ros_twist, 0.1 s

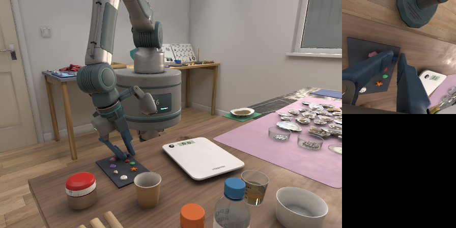R 503 -189 17, -10 30 -95, -30 90 32, 16. Base. Camera 1151 -274 346, -90 31 -31, 33 94 0

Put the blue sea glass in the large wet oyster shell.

twist: {linear: {x: -0.004, y: 0.011, z: 0.000}, angular: {x: -0.05, y: -0.02, z: 0.00}}
gripper: {position: 0.016}
cmd_vel: {linear: {x: 0.000, y: 0.000}, angular: {z: 0.00}}
